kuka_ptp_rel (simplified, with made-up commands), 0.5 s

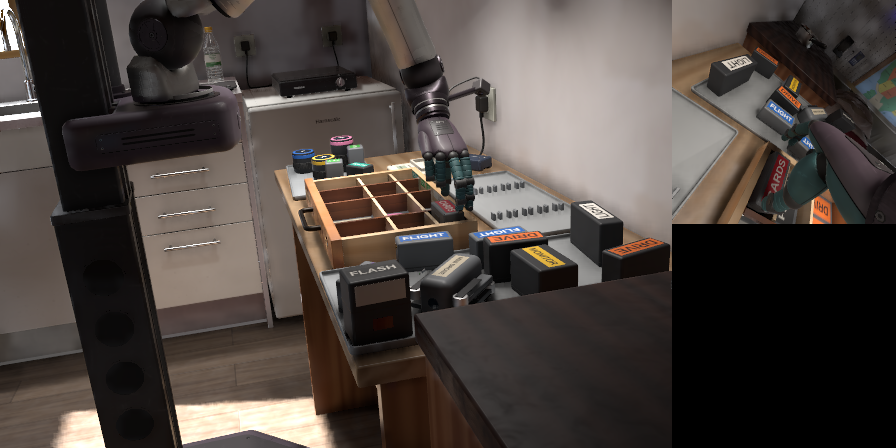R joints 23 61 34 101 99 -69 -26, 498 -94 846, -1 -1 -100, -7 -100 1, 87, tips 15 -4 124, 24 97 126, 7 98 126, -10 39 65, -21 39 59. Torso joints 749. Base. Camera 68 -1181 1195, 19 93 -31, 97 -23 -10

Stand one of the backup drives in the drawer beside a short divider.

PTP_REL {A1 9.01, A2 0.90, A3 -2.59, A4 -11.10, A5 -3.22, A6 6.79, A7 -19.59}
GRIP(54.5)
SET_thumb({thumb_x 0.2, thumb_y 10.7, thumb_z 0.2})
SET_index({index_x 0.0, index_y -7.5, index_z 0.1})
SET_middle({middle_x 0.0, middle_y -9.0, middle_z 0.0})
SET_ring({ring_x 0.0, ring_y -0.1, ring_z -1.2})
SET_little({little_x -0.5, little_y 0.0, little_z 0.3})
